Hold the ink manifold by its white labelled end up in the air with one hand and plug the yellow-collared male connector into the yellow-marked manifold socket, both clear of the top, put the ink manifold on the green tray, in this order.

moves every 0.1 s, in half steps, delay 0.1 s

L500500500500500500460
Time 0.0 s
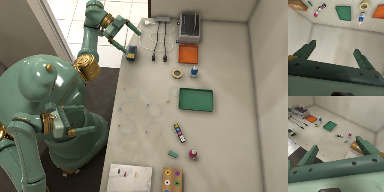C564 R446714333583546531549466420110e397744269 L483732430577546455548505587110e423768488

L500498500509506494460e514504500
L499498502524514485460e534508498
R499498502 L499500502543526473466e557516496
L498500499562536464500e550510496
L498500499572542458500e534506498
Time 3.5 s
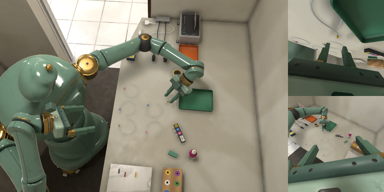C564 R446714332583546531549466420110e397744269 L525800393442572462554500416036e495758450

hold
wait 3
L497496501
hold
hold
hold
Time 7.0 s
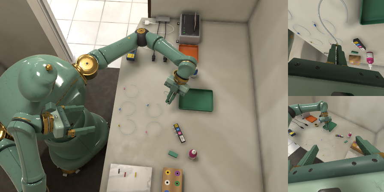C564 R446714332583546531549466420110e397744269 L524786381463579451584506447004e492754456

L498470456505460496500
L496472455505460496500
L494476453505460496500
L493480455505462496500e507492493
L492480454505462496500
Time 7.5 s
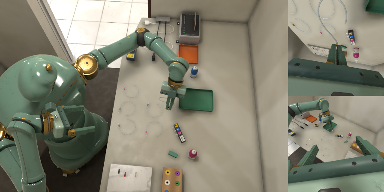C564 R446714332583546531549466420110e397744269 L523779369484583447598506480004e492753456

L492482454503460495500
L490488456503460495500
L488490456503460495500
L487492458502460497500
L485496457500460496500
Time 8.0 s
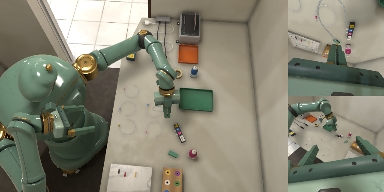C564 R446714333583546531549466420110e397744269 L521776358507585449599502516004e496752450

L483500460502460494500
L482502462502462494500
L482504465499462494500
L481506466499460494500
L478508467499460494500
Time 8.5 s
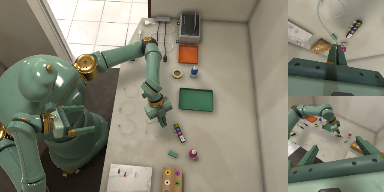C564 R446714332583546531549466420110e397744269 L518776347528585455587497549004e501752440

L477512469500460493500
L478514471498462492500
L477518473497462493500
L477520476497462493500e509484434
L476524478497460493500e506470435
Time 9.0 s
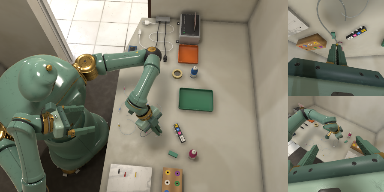C564 R446714332583546531549466420110e397744269 L512779339547582467564494577004e505752424

L477526480495460492500e503466436
L478528483495462492500e498462432
L479532484495462492500e495458430
L480534487494462491500e488458426
L480538490494462491500e486464426
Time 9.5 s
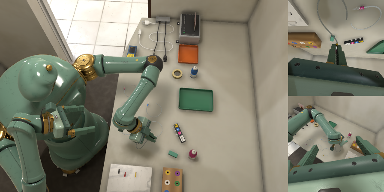C564 R447714332583546531549466420110e397744269 L507787334561578483533495594004e505743407

L485542490492462490500e484476428
L487548491491464492500e482488429
L487558491493474496500e484502440
L487562491497486498500e489514455
L491550496e494518472
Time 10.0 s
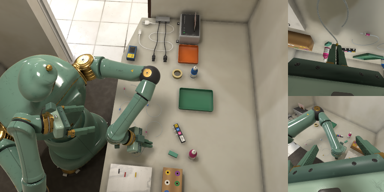C564 R446714332583546531549466420110e397744269 L503799331569572499501499600004e501738389

L494530498500498500518e499514487
Le499502494
hold
L500498500
hold
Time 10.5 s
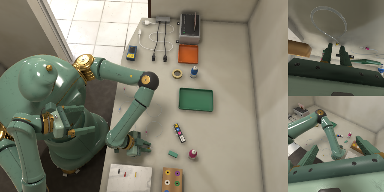C564 R446714332583546531549466420110e397744269 L502807330570572501498499600022e500740384

hold
hold
L501484503e496476502
L505466503499500502500e493454507
L517442506497496508500e496442528
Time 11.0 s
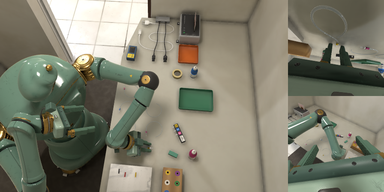C564 R447714332583546531549466420110e397744269 L502806330569572501499500600022e500739385

L530430510496490517524e502448549
L541434514495486526500
L549450517497484531500
L556464520498482532500
L559474519494476527500
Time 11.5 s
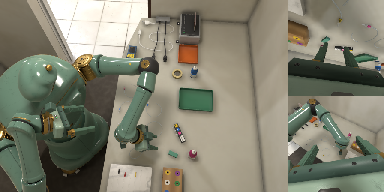C564 R446714332583546531549466420110e397744269 L510791333556583504490502600046e501729397

L539486513479452515500
R502500501500500500460 L513496506464428501500
R517510499502504504460e500502500 L500498500457414493500
R539526499506508506460e497504498 L497500501456410491500
R562544500506514509462e496506495 L499500502456410491500
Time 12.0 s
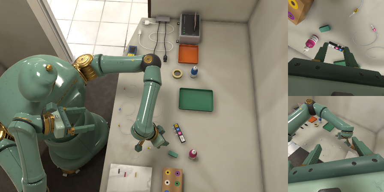C564 R448714332583547531549467419074e397744269 L518788335543590507444520580046e503733402

R578562498510516511500e494508494 L498500499455408492500
R580572497510518511500e498510496 L498500499455410492500
R579578496510518511500e505520503 L503500502458414495500
R573582497510518511500e510524507 L527500510476438508500
R570586498511518509500e508522505 L552500519491464521500
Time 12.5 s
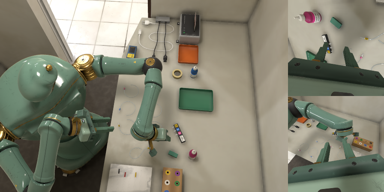C564 R469733332582554522538479410036e398748269 L519788335542590508410543497046e505740403

R566590497509518508500e507522504 L564506522500478529500
R562592497507518507500e509520508 L564510522502480530500
R558596499507516507500e511520512 L558518521503480528500
R553598499507516507500e513520513 L550524518503482528500
R550600496507518507500e514518516 L542528515506480528500
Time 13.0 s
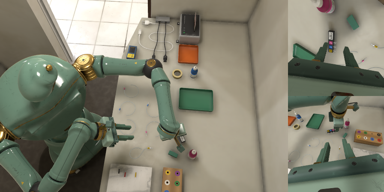C564 R485754331580558514526487404036e400752271 L533790340518597514405521478046e505742402

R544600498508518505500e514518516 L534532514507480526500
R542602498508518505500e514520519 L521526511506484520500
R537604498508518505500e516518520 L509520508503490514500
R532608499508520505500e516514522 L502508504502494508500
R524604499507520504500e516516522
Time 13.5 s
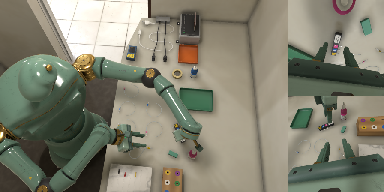C564 R497781330578562506511495401036e404757275 L541798343494598519406501465046e503745392

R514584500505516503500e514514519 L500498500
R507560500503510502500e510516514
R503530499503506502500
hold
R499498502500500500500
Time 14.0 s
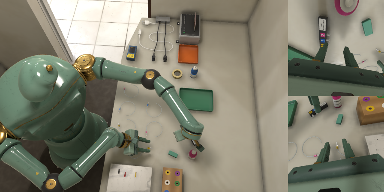C564 R501800329577564499499500400036e407761280 L541798343492598519407500464046e503746391

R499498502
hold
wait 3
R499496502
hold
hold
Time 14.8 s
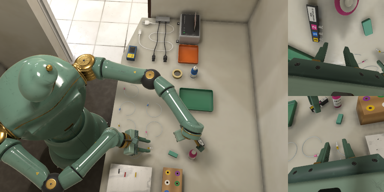C564 R501800330577564499499500400036e407761280 L541798343492598519407500464046e503746391

hold
L511498498493498496500
L528498494485498493500
L546496492476496489500
L559494490471496486500
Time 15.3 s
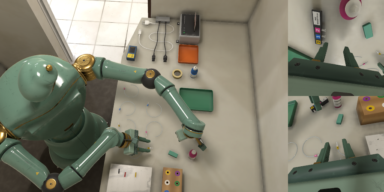C564 R501800330577564499499500400036e407761280 L545798342495599513407500463046e503746392

L561494487468496484500
L556494486466494486500
L550500489466494486500
L543504489466494486500
L527508491470496488500
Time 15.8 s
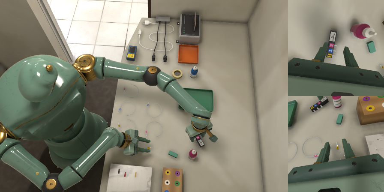C564 R501800330577564499499500400036e407761280 L560798339508599485409501458046e505750398

L516508494478498490500
L507506497487498494500
hold
hold
hold
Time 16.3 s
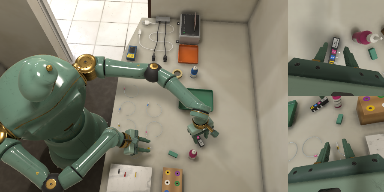C564 R501800330577564499499500400036e407761280 L563799338514595472410500456046e506755405

R504510500500500500484 L501512498500502500494
R511522502500502500481e507506512 L502528497499502502490
R513530501e507508514 L502538497
R509530501 L503536499
R504522500 L500524500
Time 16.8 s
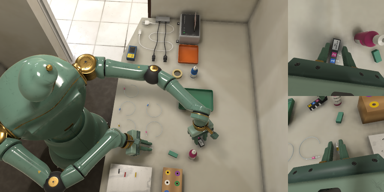C564 R504804330577564499498500400017e408762282 L564805337513595472410499457036e506757404

R500514500 L499514502
R500506500 L499506502498500499500
hold
R499500502
hold
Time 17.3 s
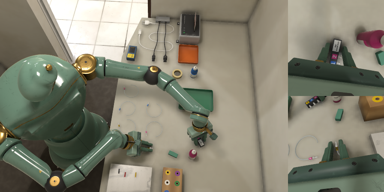C564 R504808330577564499498500400017e408764282 L564808338513595471410499457036e505760404

R497498501500500500483 L500500500500500500464
hold
hold
L497498501
hold
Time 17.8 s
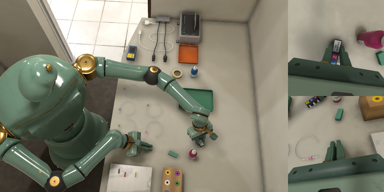C564 R504807330577564499498500400006e408764282 L564808337513595471410499457021e505760404

hold
hold
R499484502 L499488502
R500466500498500499500 L500476504
R498436496491496499500 L498458506
R497418493484490499500 L496446507
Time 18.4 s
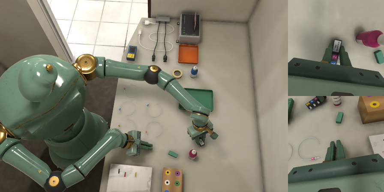C564 R504803330577564498498499400006e408762282 L564806338513595471410499457021e506759405

R495410490477484499500 L492436505499498502500
R495420485472480499500 L489438502498498506500
R495426482469478499500 L487438499496498509500
R496432481469478499500 L484438495495498511500
R496434481469480499500 L480438490495496511500
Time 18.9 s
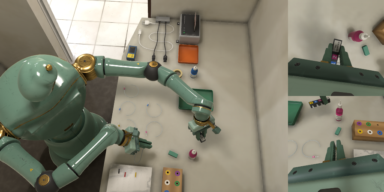C564 R503782326578563496514476404006e407746280 L561790338509595469411494455021e506752405

R495440478468480501500 L475440487495496511500
R495446478468480501500 L471444482495496511500
R496448476468480501500 L470448476494496513500
R496452476469478499500 L466454468496496514500
R496458476471480500500 L462458466496496514500
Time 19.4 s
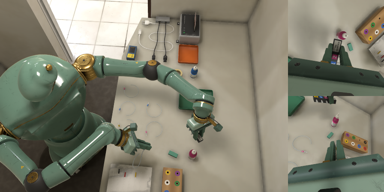C564 R502768321578562492531451419006e403732279 L555776334500594465414482453021e505745402

R496464476468480501500 L458466461496496514500
R498466477468480501500 L458470458493494515500
R499472480468480501500 L456478457493494515500
R501476479468480501500 L455484455495496516500
R504480483468480501500 L454490454495496516500
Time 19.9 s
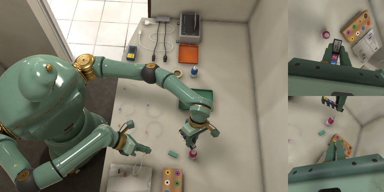C564 R502760315580560490544431443006e399724278 L544769323490591461419469450021e504741396

R504484486469480504500 L454494454495496516500
R507490490467480503500 L454498454495496516500
R509494494467480503500 L454498454495496516500
R512498496468482501500 L454502454494496517500
R514500500468482501500 L454504456494496517500
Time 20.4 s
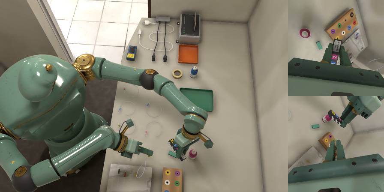C564 R504757311580558487554420474006e398720279 L533768311478587456426456449021e502743389

R517506504469482504500 L466504468496496514500
R518510509469482504500 L475500479496496509500
R517508511475484503500 L488500492498498506500
R512508510483488501500 L496498500
R506504506490494501500e506494513
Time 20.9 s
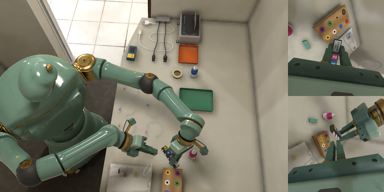C564 R508759313581557485558418503006e401719285 L526769305471584453432448448021e501746385

hold
hold
hold
hold
hold
R502502504
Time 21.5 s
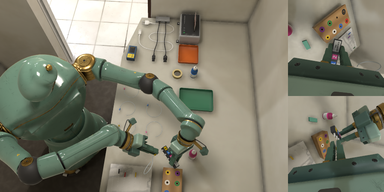C564 R509760313581557484558419506006e402718286 L526769304471584453432448448021e501746385

R506506506
R509508508
R509506508
R506504509
R503502507
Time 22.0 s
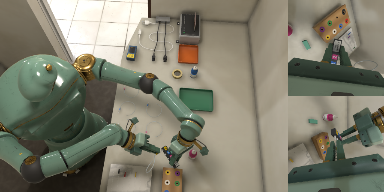C564 R511762315581557484558419506006e404719288 L526769305471584453432448448021e501746385

hold
R500500500
hold
hold
R499498502
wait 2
R499500502
R500500504498502499500
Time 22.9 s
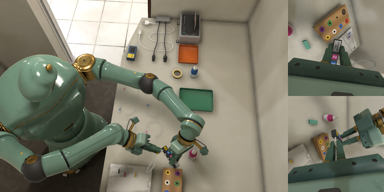C564 R512762315581557484558419506006e405720288 L526769305471584453432448448021e501746385

R501500506
R502500504
R504502505 L497498501499498502500
R504504505 L496498500501494503500
R507504507 L493496500502494504500
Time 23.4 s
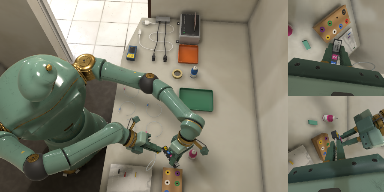C564 R512763316581556483558419506006e405720290 L526769305471583453433447448021e501746385

R509506508503500499500 L491494499501492506500
R511506509512506508500 L489494495
R513506509522514514500 L489494495501494506500
R512506510527516517500
R511506509524514515500 L486492496501494506500
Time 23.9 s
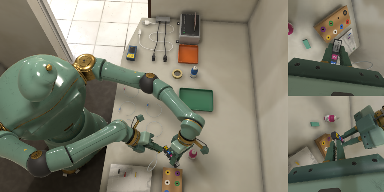C564 R513763317575564482564423494006e407721293 L527769305472584453435447446021e502746386

R509506508506502502500
R506506506487488487500
R506506509477478480500 L488492497
R505506510476478482500
R501504503486484489500 L489494495501502503500
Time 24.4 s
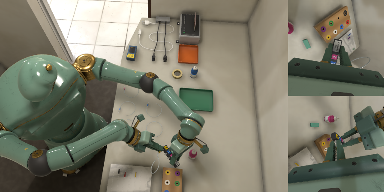C564 R514764317578560481561421500006e408721293 L527769306472583452435447445021e502746387

R496500500 L492494495498506499500
R496496500501496498500 L497496498499506497500
R493496496 L498498499499506497500
R495498497 L500500500499504497500
hold
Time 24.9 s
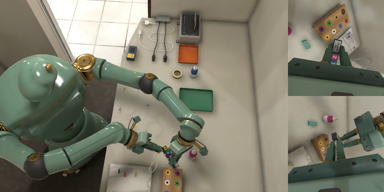C564 R513763316581556484557418506006e406721290 L526769304471584453432448449021e501746385

R496496502
R497496501
hold
L502500501
R496496500500502500520
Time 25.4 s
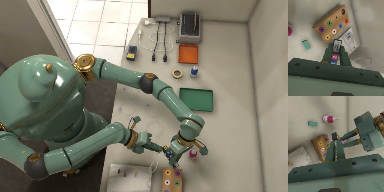C564 R513763317581556484557418506006e406721290 L526769304471583453432448449021e501746386

R496496500
hold
hold
R497498501
R489490502 L497498501
R475478505 L498498506502498501500
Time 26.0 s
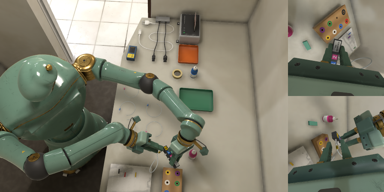C564 R513763316581556483558418506026e406720290 L527769305471584453431448449021e501746385

R450462508500498500500 L508498524503496499500
R428452508501498503500 L521498549503496495500
R414450511502498504500 L533500578505496492500
R407454511504496505500 L541502598508494491500
R405460510504496505500 L546504606509494489500
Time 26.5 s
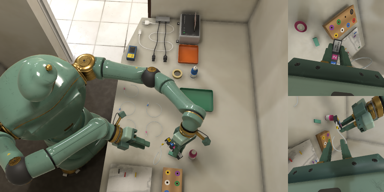C564 R496753318581557485558419506026e396711285 L532769316477586455431453445021e504746394

R407466507504496505500 L546506606509494489500
R424474508 L546508606510494488500
R445482505502498504500 L548510610510492488500
R471492505 L548514610510492488500
L548518607511492486500
